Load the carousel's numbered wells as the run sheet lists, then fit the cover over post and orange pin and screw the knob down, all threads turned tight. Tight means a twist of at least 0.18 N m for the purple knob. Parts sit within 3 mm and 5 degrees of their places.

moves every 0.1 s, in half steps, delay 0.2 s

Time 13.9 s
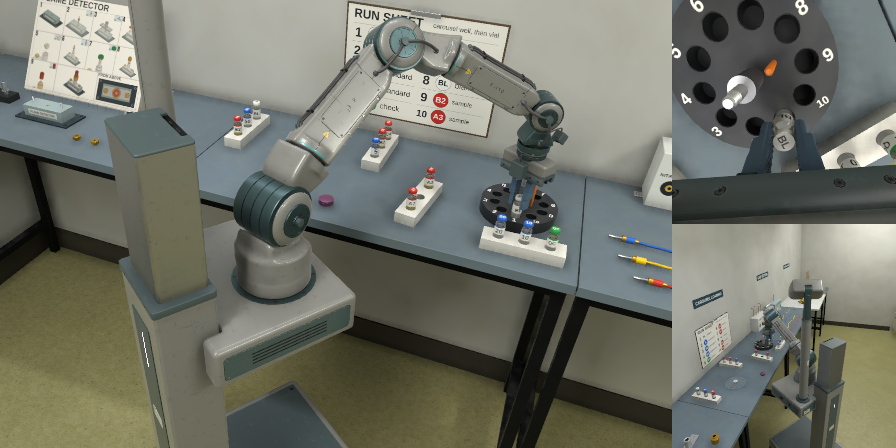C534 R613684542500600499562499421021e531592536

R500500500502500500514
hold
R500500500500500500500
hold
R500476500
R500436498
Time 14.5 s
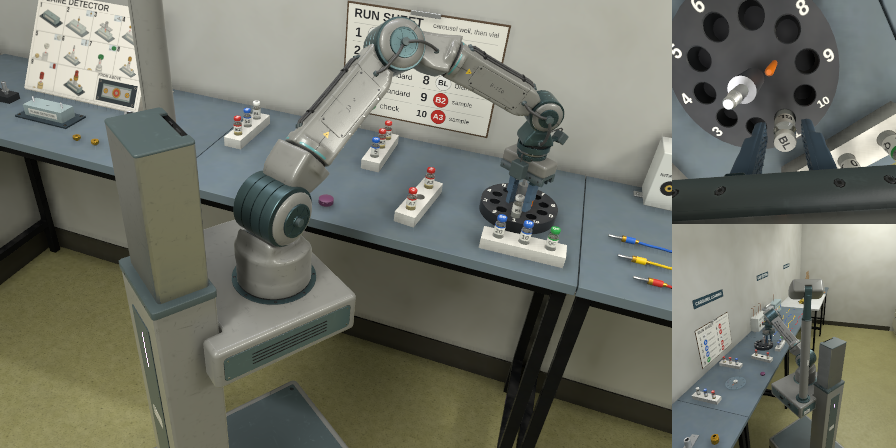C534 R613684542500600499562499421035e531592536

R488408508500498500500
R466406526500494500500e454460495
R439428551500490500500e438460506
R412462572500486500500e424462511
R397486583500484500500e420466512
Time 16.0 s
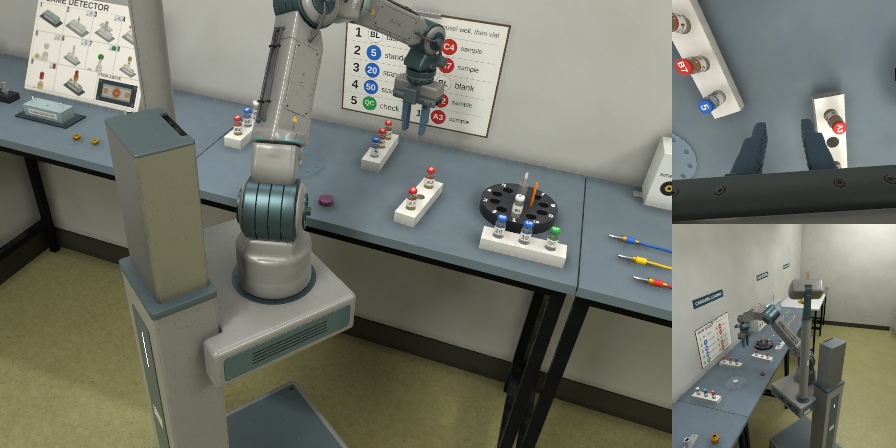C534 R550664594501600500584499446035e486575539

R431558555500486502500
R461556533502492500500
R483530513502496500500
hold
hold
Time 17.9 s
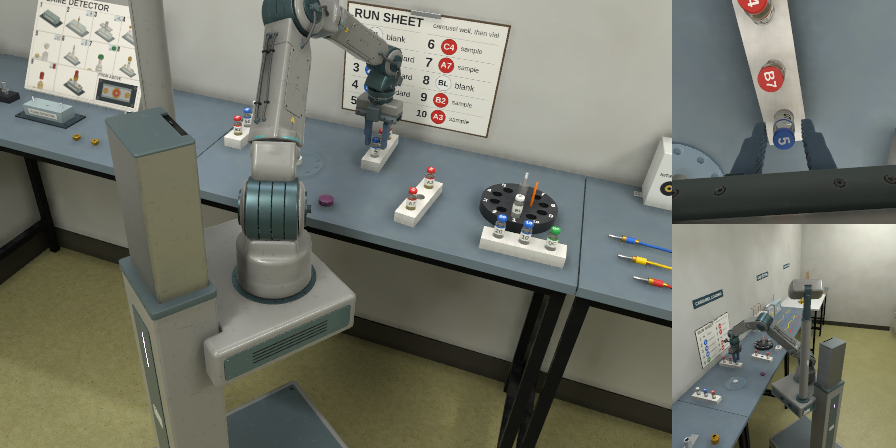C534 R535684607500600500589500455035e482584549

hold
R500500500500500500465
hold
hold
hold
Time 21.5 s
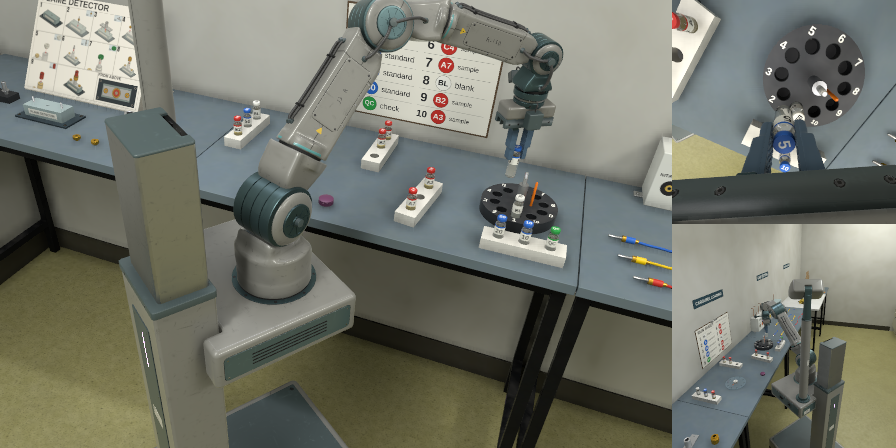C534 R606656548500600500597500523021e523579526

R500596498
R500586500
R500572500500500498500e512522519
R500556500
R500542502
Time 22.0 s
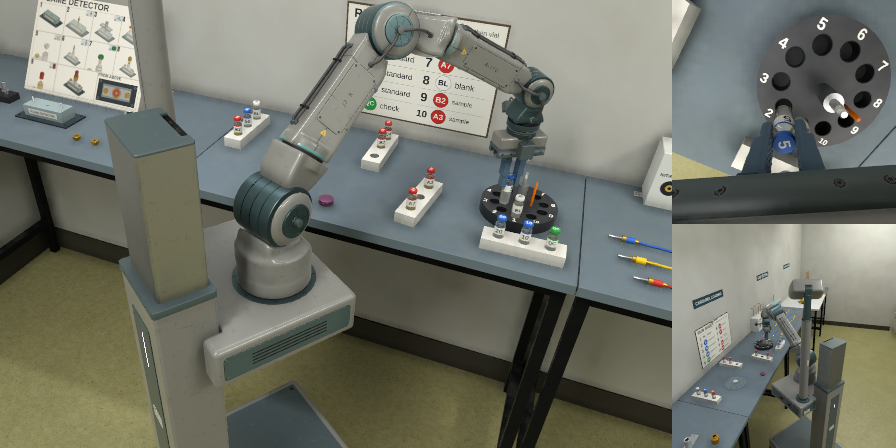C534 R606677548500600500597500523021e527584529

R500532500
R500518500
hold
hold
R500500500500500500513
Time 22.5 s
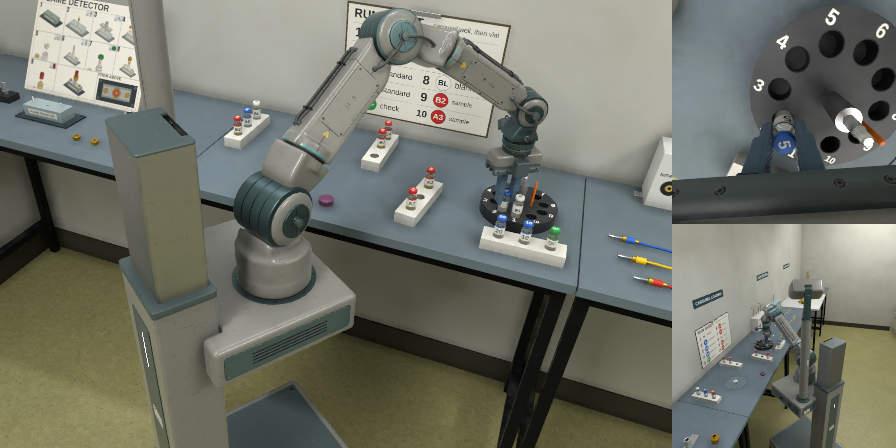C534 R606684548501600500597499523021e529586531

hold
hold
hold
R500494500
R500466500
R500434498500502500500
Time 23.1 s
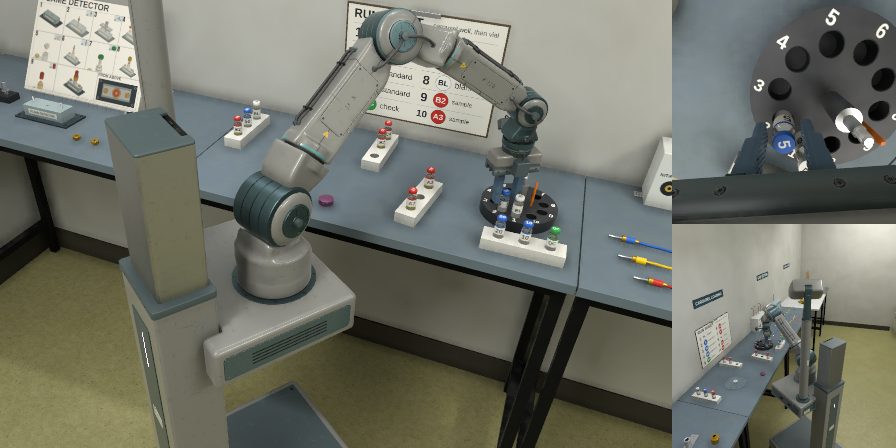C534 R606684548501600500597499523034e528586531

R496412489500512500500
R491412474500522500500
R483440445500528500500e468464475
R474474419500532502500e471466474
R472502407500532502500e475470470
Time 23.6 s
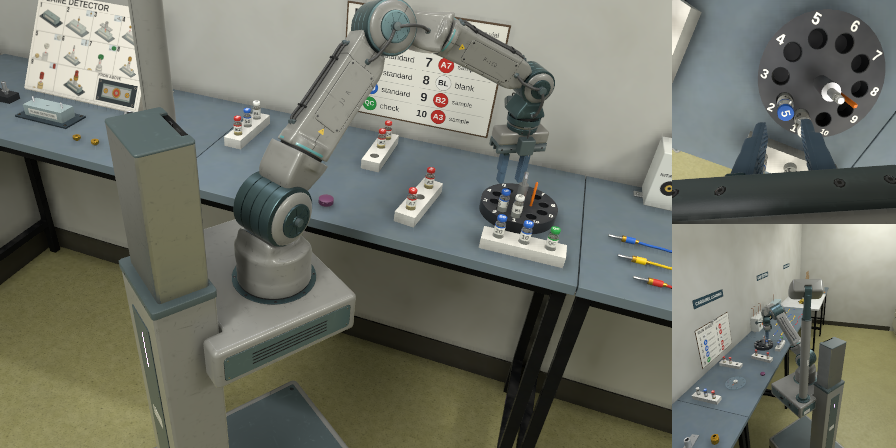C534 R605666544501600500599499512034e522578525

R474518409500532500500e483476472
R480542430500530500500e497492487
R486556456500524502500
R494542480498514502500
R497514493498506500500
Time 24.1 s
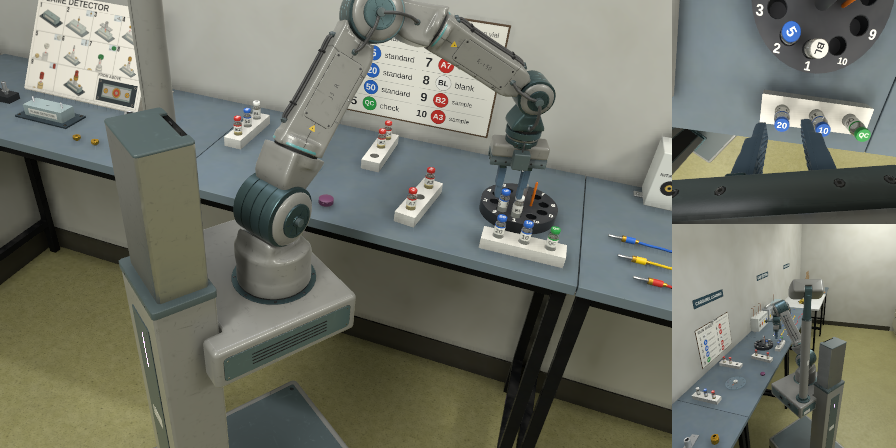C534 R598671523501600500599499484034e519574520

hold
hold
hold
hold
R500528498
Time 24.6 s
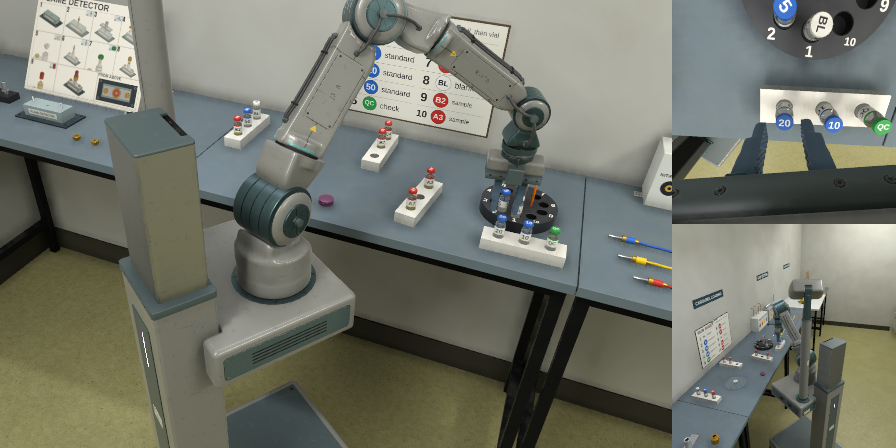C534 R598674521500600499598499479034e520574521

R502554498
R502556498
R500538500
R498518500
hold
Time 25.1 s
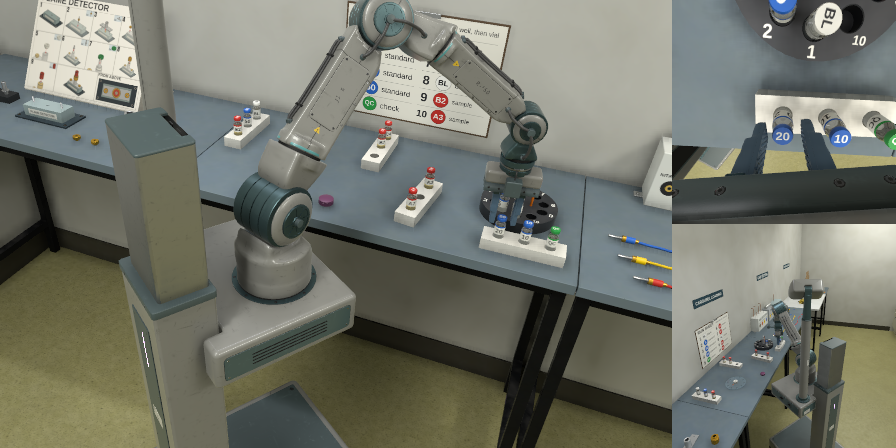C534 R598684521500600499598499480034e524577523

R500500500
hold
R500500500500500500466
hold
hold
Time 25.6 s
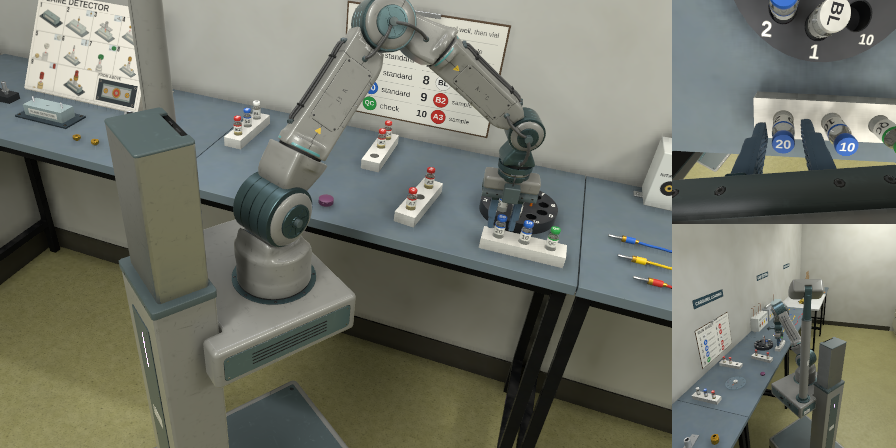C534 R598685521500600499598499480022e524578523

hold
R500494500
R500466500
R500434500
R501412506500504500500e468476487
R502406513500508500500e469478492
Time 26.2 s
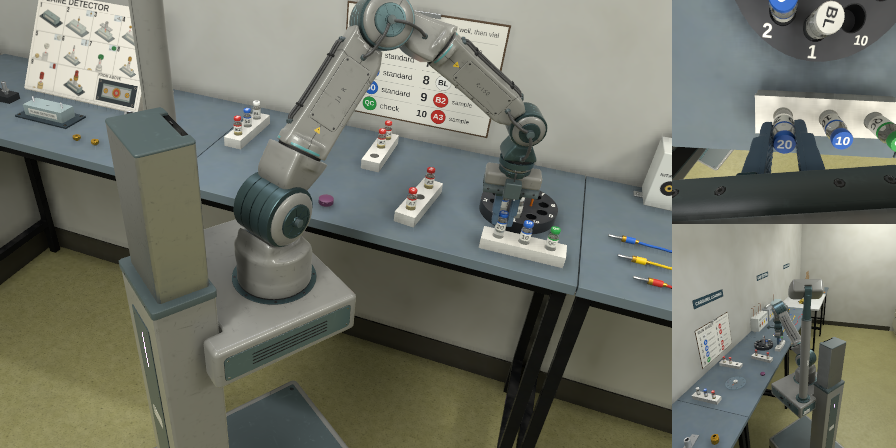C534 R598678521500600499598499480021e521575521

R504410531500510500500e474486499
R506420548500510500500e482494507
R513440568500510500500e496508520
R515462585500508500500e508520532
R517486595502508500500
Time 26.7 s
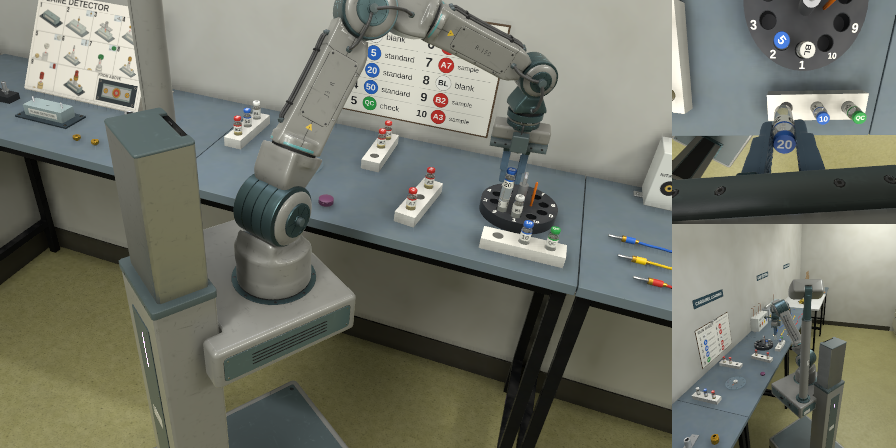C534 R600655533501600499596499470021e515572522

R515500597502510500500
R514508589500510500500
R511512574500508500500
R507512544
R503504515
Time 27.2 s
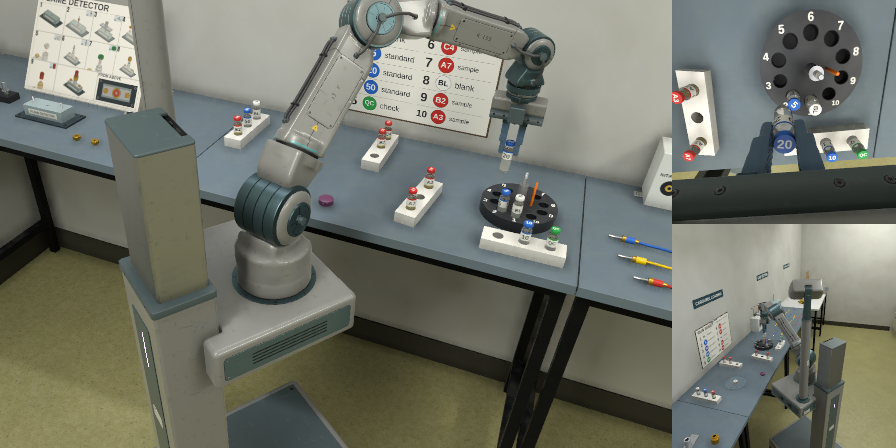C534 R604656556500600499593500463021e520581532

hold
hold
hold
hold
R500500498
hold
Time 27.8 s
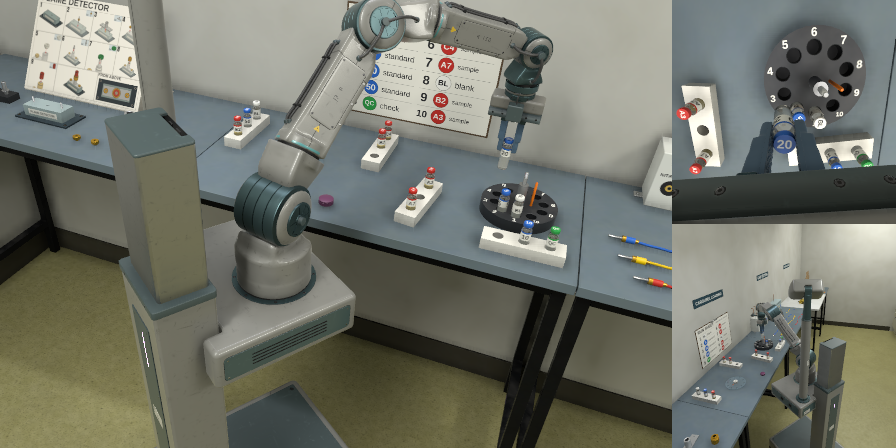C534 R604656557500600500593500463021e520582533

hold
R500542498498500498500
R503582496
R500598498e509526524
R500586498
R498570500
R500556500
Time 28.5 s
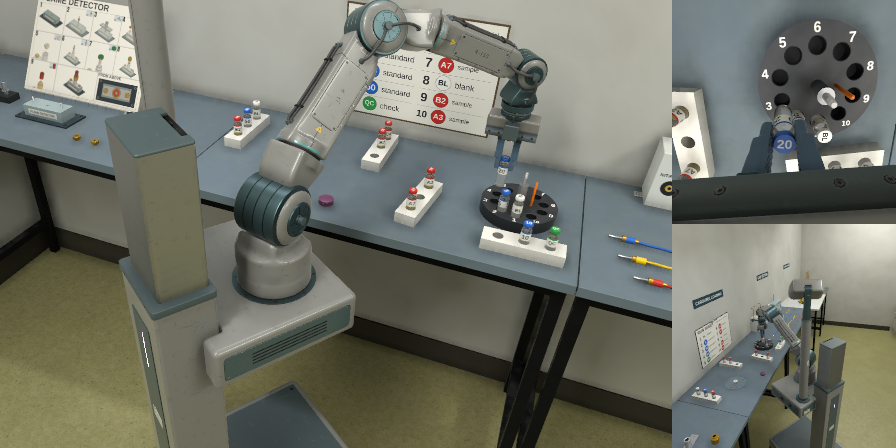C534 R604672556501600499593498463021e522587537

R500544500
R500532498
R500518500
hold
hold
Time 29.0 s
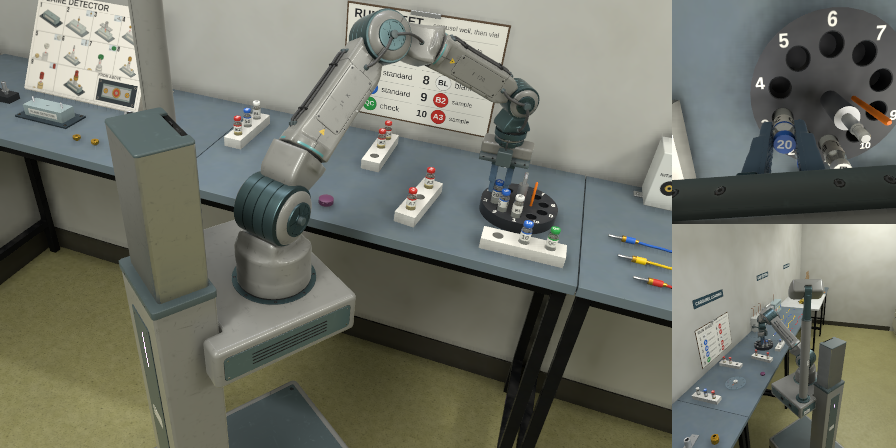C534 R604684556501600499593498463021e525590539

R502502500500500500514
hold
hold
hold
R498476500
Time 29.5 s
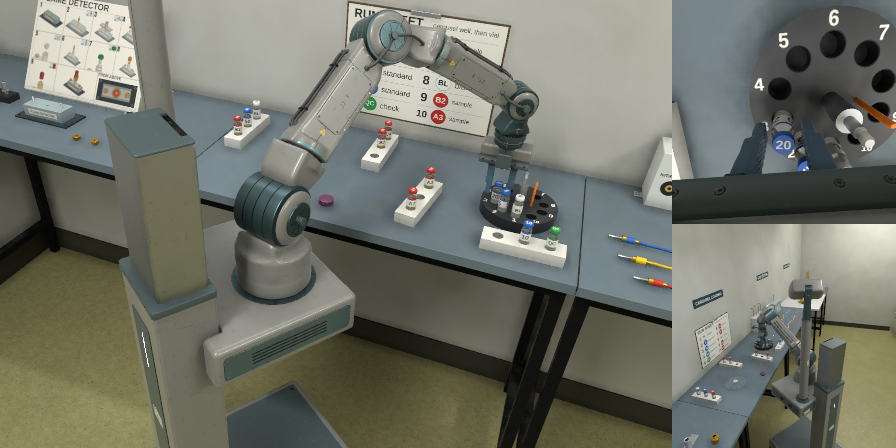C534 R604685556501600499593498463035e525590539

R500438500
R489410504e472468488
R471402514
R442422533
R410458549
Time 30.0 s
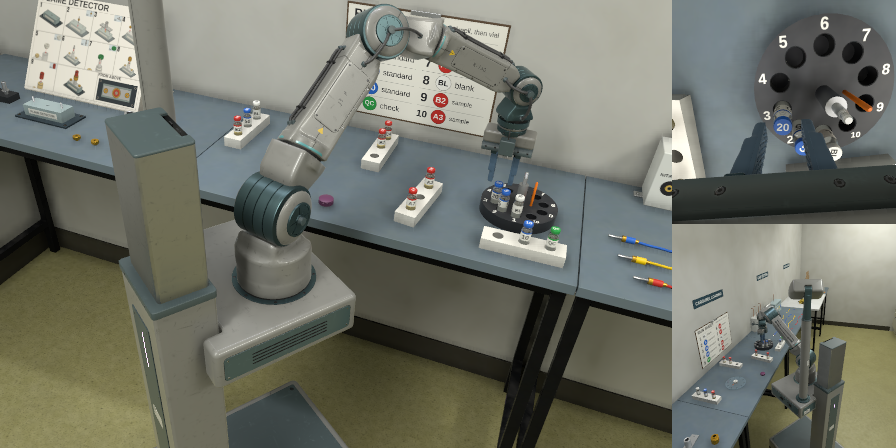C534 R603671557502600499593498463035e519584536

R389488561
R382500566e419472506
R385500564
R385500564
R383500564
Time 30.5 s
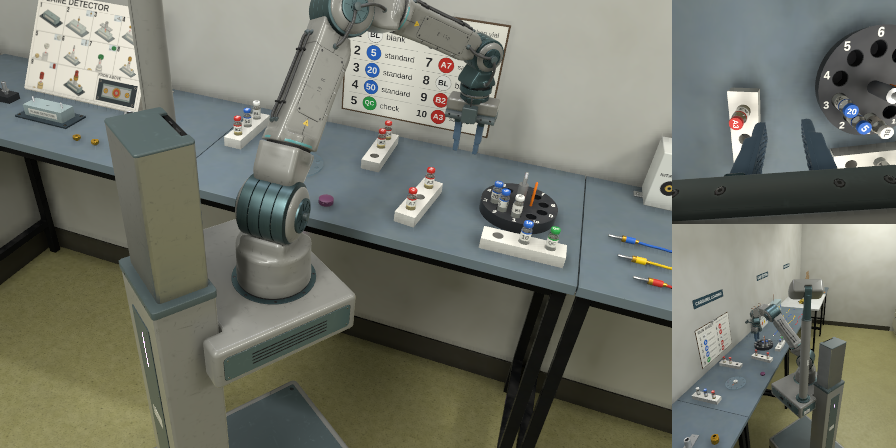C534 R577663571502600499593498463035e499575536

R383500564
R385500564e438492502
R385500562e440498504
R385500564e444500503
R385500564e450502504
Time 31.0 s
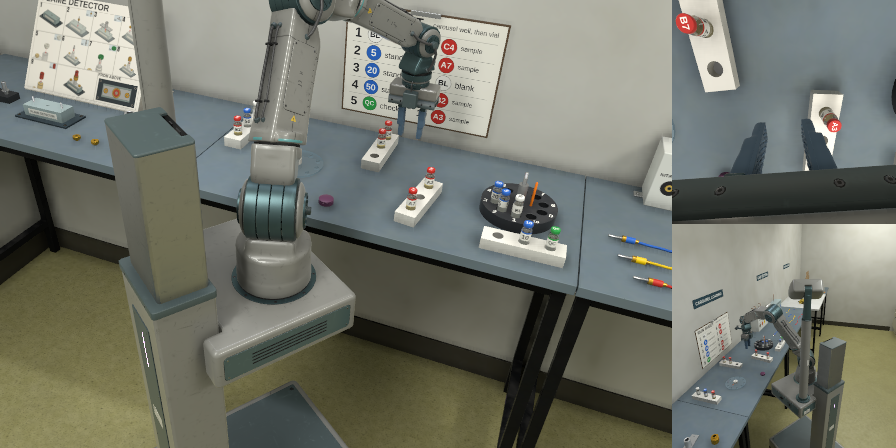C534 R547663588502600499593498463035e482571535

R385500564e451506508
R383502564e451510510
R383500564502500502500e452512513
R385500562e454516515
R385500562
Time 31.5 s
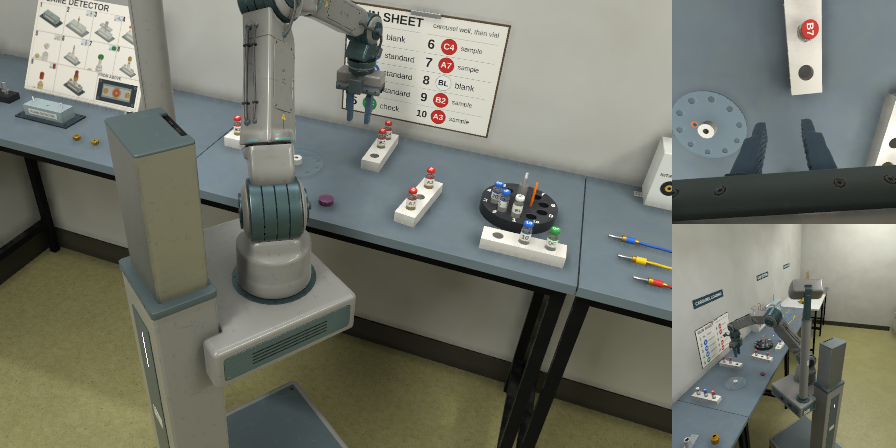C534 R516664605502600499593498463035e469573537

R385500564
R385500564
R385500564
R385502564e455542532
R385504562e456550536
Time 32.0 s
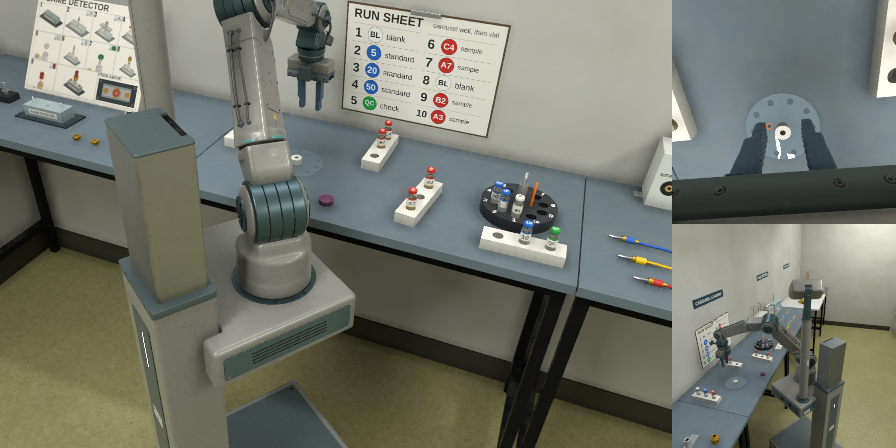C534 R485664622501600500593499463035e457580543

R385512562e459556539
R387520563e464562544
R403538554e471564543
R426556540502500502500e477560534
R456552524
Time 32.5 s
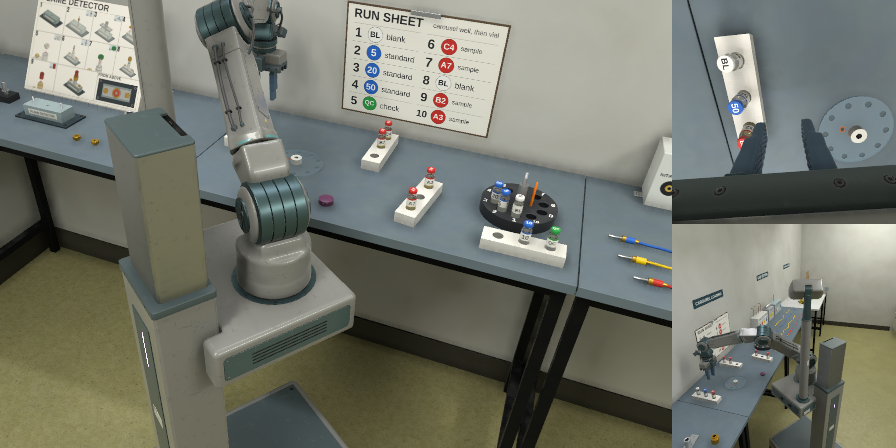C534 R452668640501600499593498463035e447596553

R484526509
R498504502
hold
hold
R504524501
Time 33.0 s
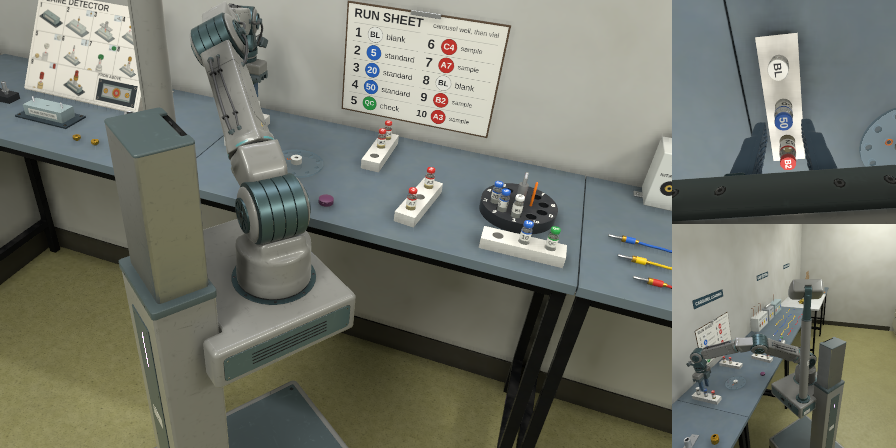C534 R447675643501600500593500463035e445602556

R504548501
R502552502
R500538500
R502518498
hold
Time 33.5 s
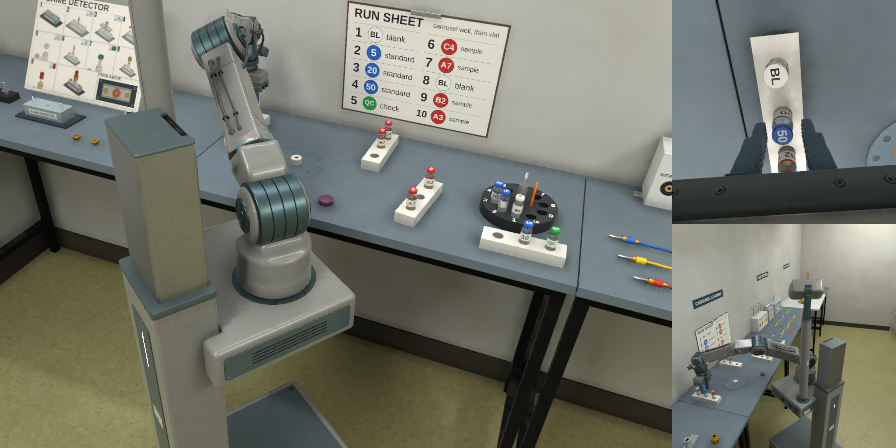C534 R447684644501600500593500463035e444604558

hold
hold
R500500500500500500465
hold
hold
R500500500
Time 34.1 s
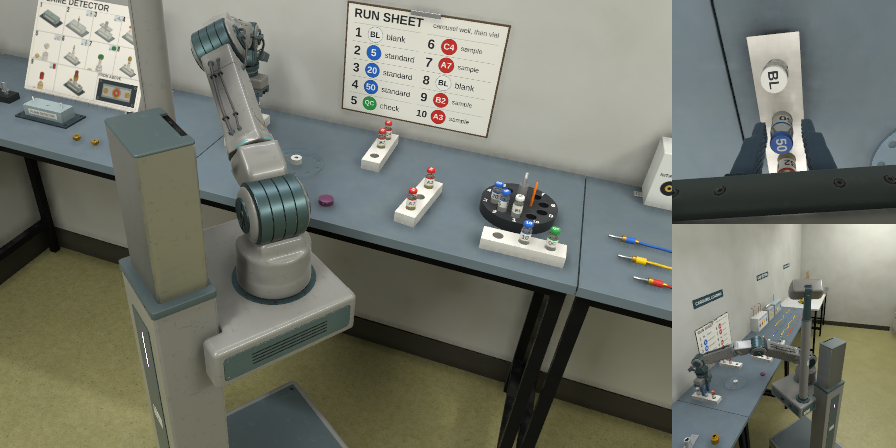C534 R447685644500600500593500463021e444605558

R500476500
R500436500
R511398494
R532380482e517450475
R561392470500502500500
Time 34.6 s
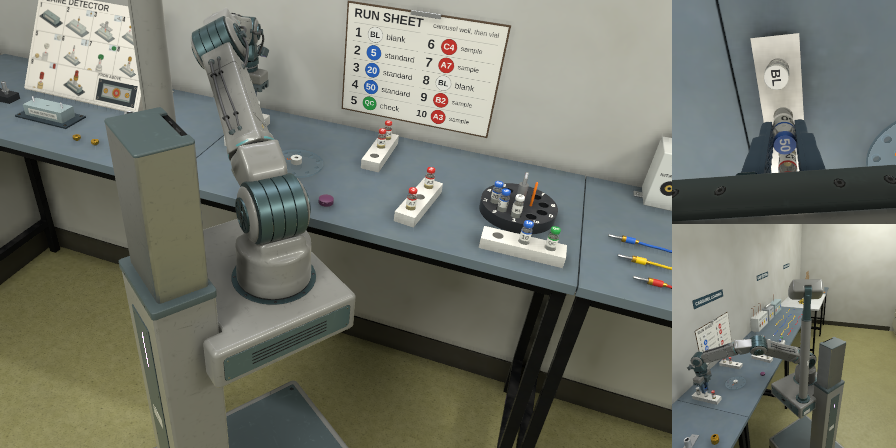C534 R447676644501600500593500463021e446600556

R591420455
R614452444
R623476439498502500500
R625490438
R625498440500502500500e539460469
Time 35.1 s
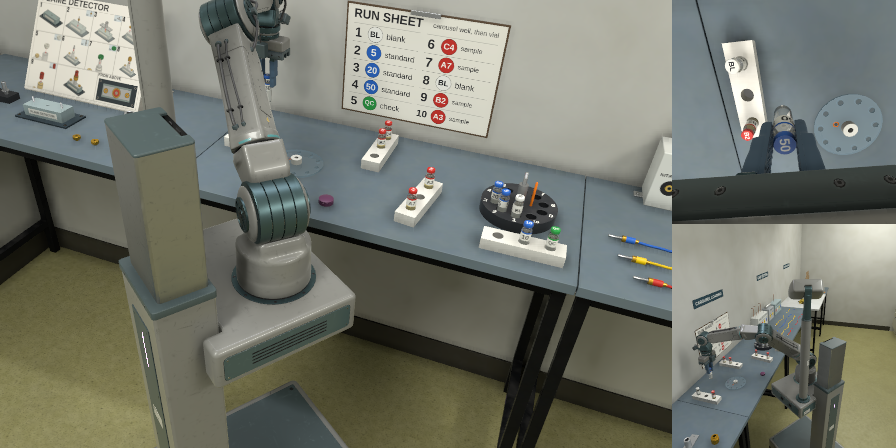C534 R469655633500600501593500462021e455584546

R625500438500502500500e538468473
R625500438
R627498438498502498500
R627498438
R625500440500502500500
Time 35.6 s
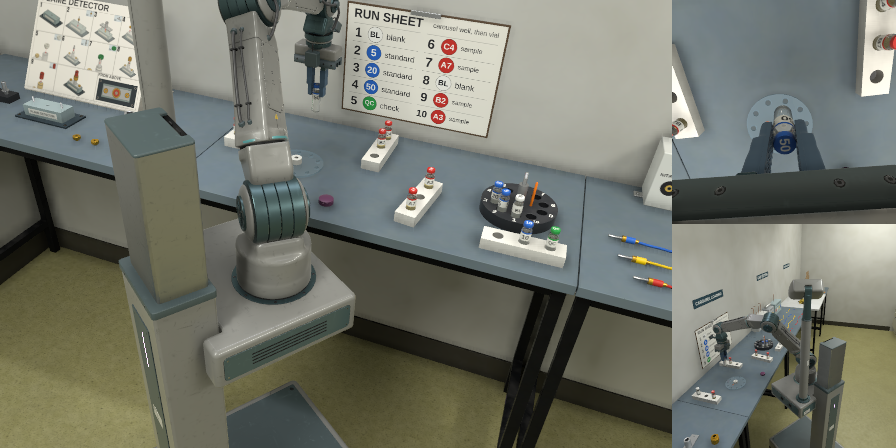C534 R505655615500600500592500460021e467575538

R625500440500502500500e547490491
R627498438e546496497
R625498438500502500500e549500498
R625500438
R625500438500502498500
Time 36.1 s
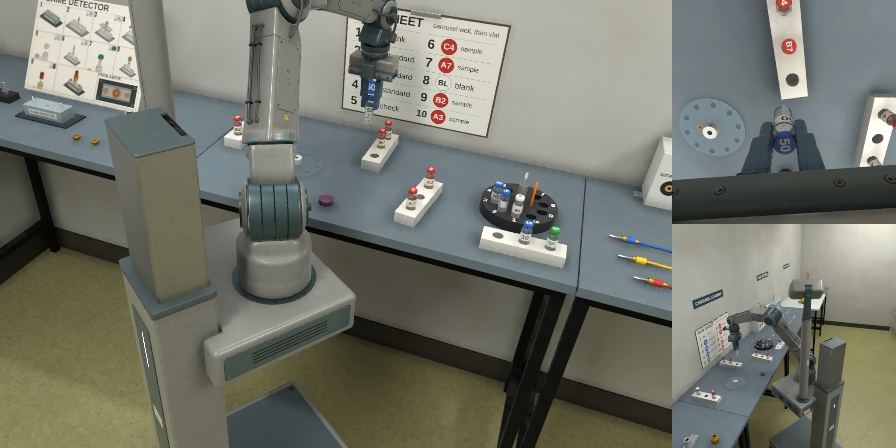C534 R535654600500600500591500459021e481572536

R625500440500502498500
R625500438
R627500438500502500500e571524511
R627500438500504500500e573530511
R625500440
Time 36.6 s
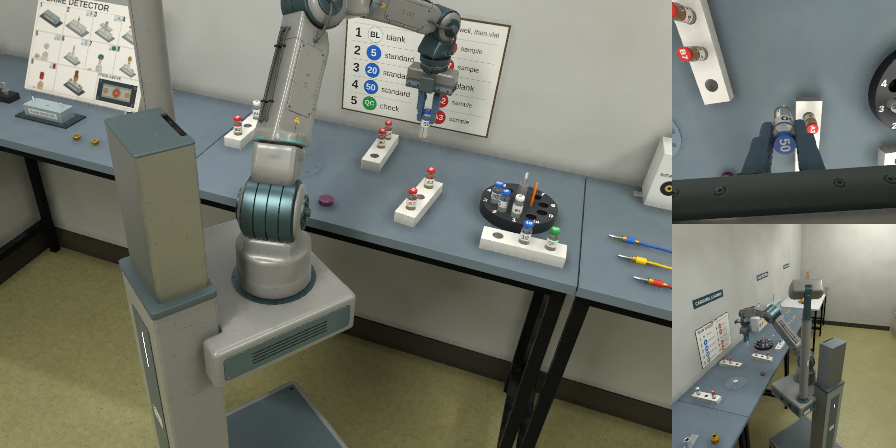C534 R568655584500600500591500458021e498576537

R625502438
R618506441500502498500
R605510448
R573510464
R532506482
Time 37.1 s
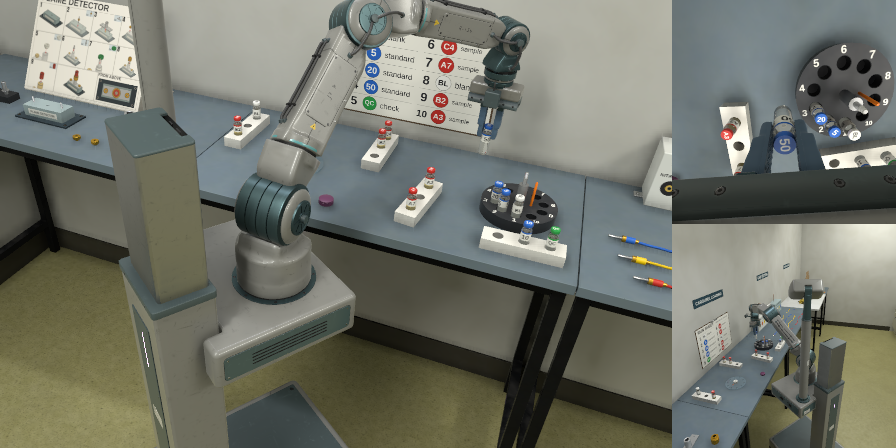C534 R601655568500600500590500456021e521586537

hold
R498498502
hold
R500522500
R500562502498500498500e496516522
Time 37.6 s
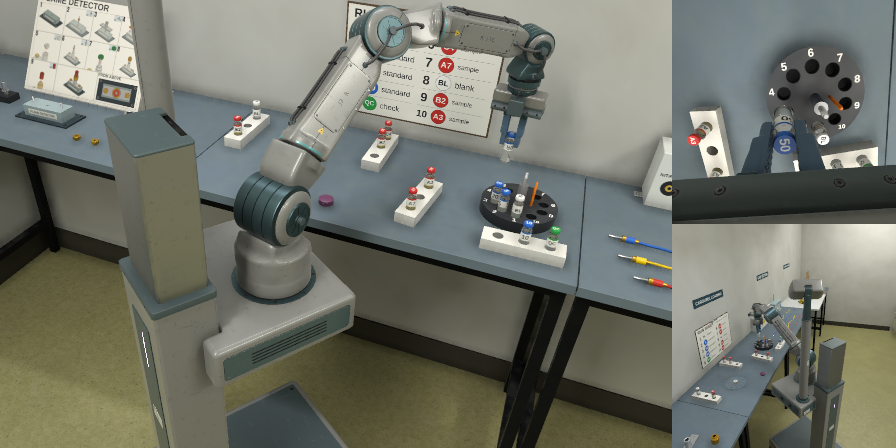C534 R607656565501600500590499456021e524588536

R500590502497500495500
R500592502
R498578500
R500562498
R500548500
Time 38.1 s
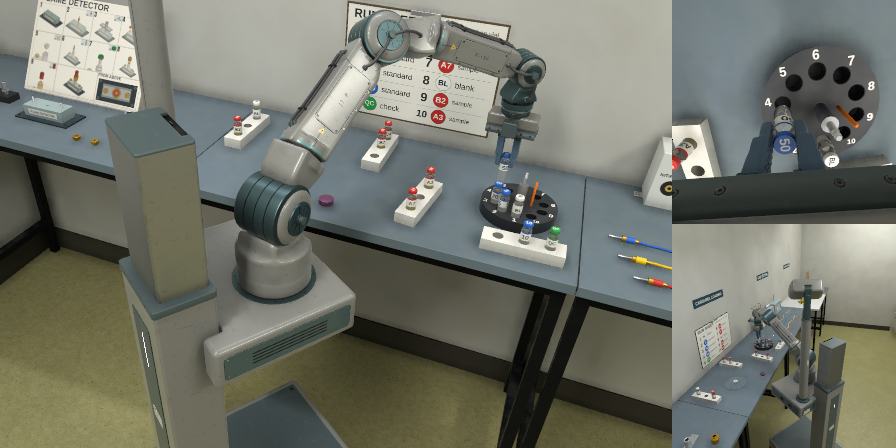C534 R607674565503600498590497456021e525593541

R500536500
R500526500
hold
hold
hold
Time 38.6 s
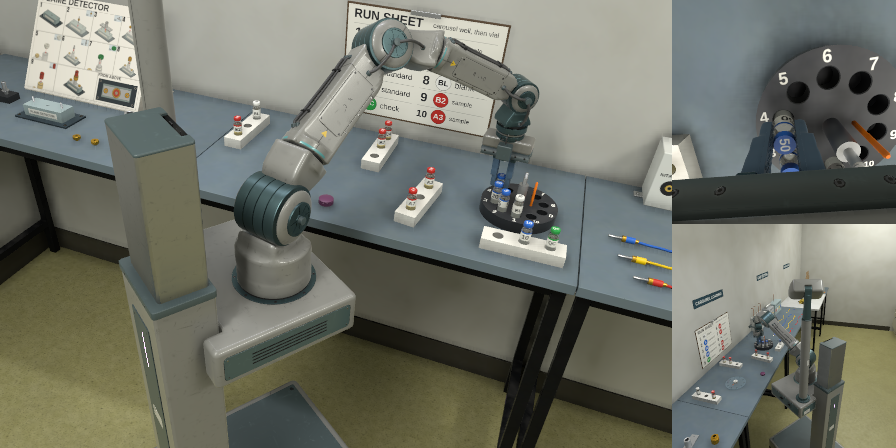C534 R607685565503600498590497456021e526595543

hold
R500500500500500500513
hold
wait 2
R500482500
R500448500
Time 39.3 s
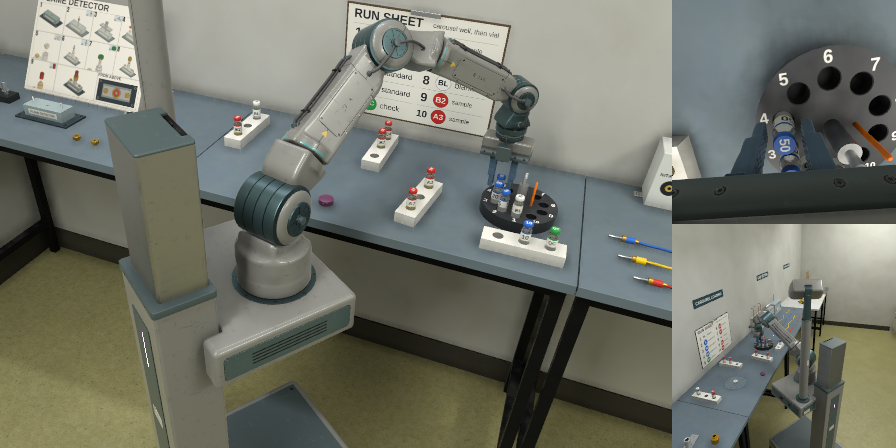C534 R607685565503600498590497456034e526595543

R501412494e487472485
R503392486e488468479
R512408462e498470469
R526450422502500502500e512476462
R534486393
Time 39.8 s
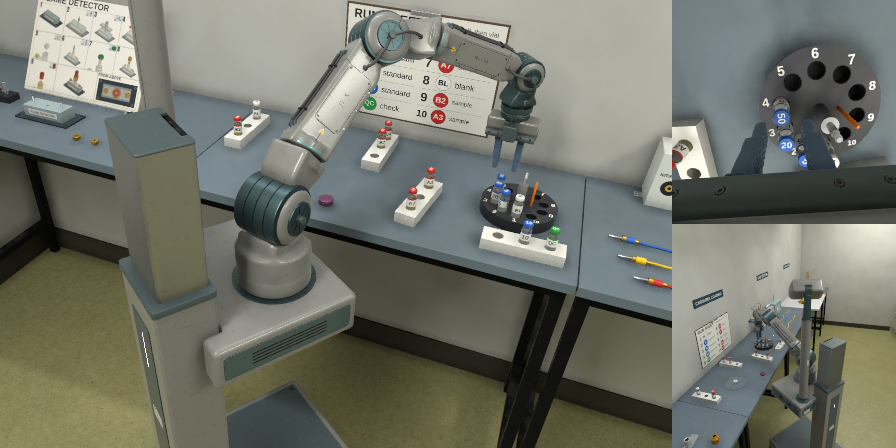C534 R608666563503600499590497456034e524588538

R538498383
R536500383
R538500383
R538510385500500502500
R535522389e540512465
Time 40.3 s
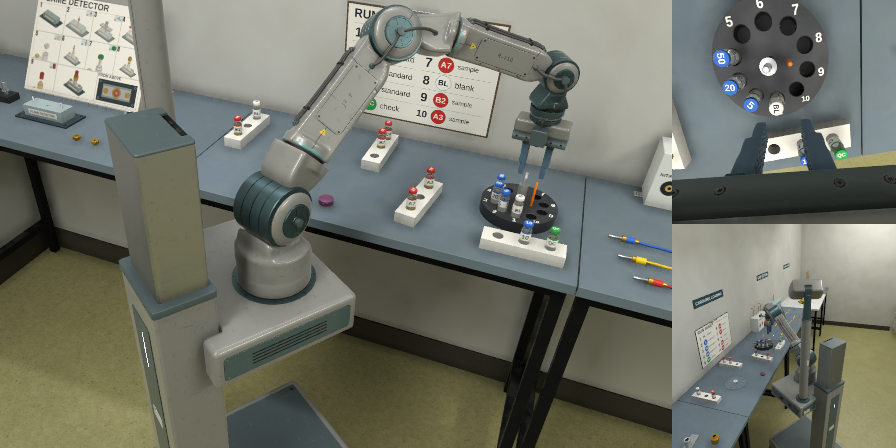C534 R617662535502600500590498456034e531585526

R529542410
R518562442500502500500
R510558471
R504530491500500500500
hold
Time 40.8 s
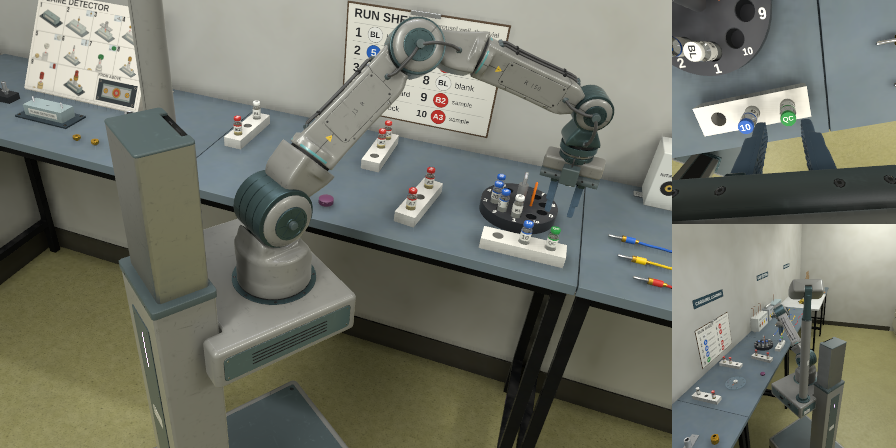C534 R624673512500600500589500455034e540589520

hold
hold
hold
R500500502
hold
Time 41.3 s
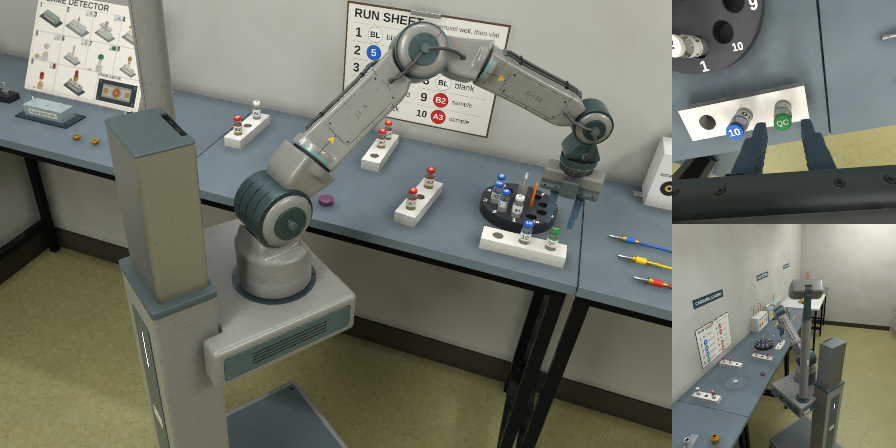C534 R624674512501600500589499455034e540589520

hold
hold
R498526500
R498552500
R498554500
R500538500
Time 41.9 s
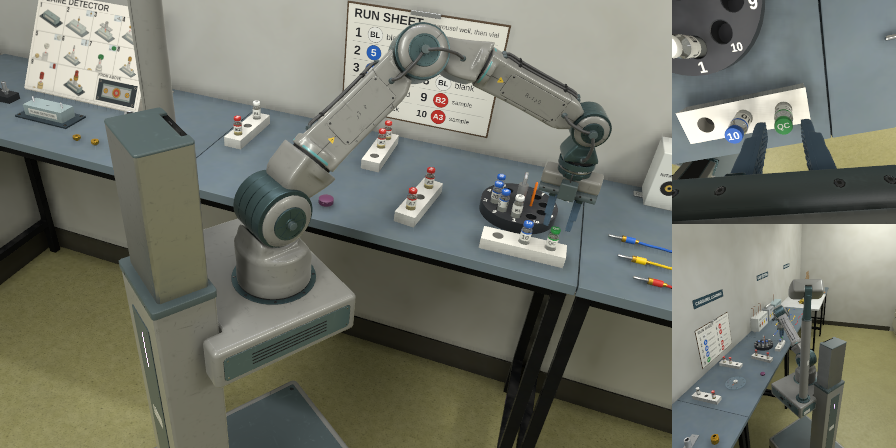C534 R624680512501600500589499455034e541591520

R500518500
hold
hold
hold
hold
R500500500500500500466
